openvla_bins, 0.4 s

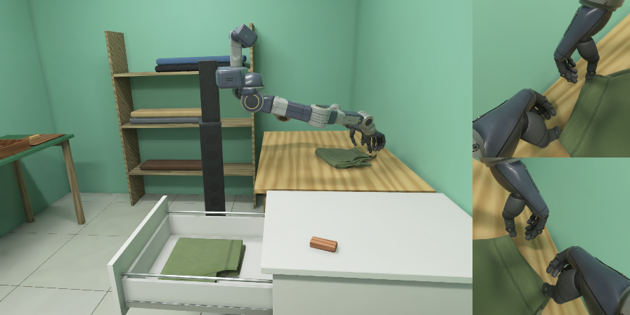R 731 -43 1698, 15 91 39, 76 -36 55, 19, tips 15 31 124, 21 65 125, 4 64 125, -13 65 121, -28 66 110. L 706 -81 1817, 18 95 25, -94 9 33, 21, tips 15 -29 124, 21 -65 125, 4 -65 126, -13 -65 122, -28 -67 109. Base. Camera 747, -4 -95 -30

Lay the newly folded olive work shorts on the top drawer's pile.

128 125 128 129 128 126 54 128 128 128 128 128 128 128 128 128 128 128 128 128 128 128 128 126 128 129 128 127 57 128 128 128 128 128 128 128 128 128 128 128 128 128 128 128 128 128 128
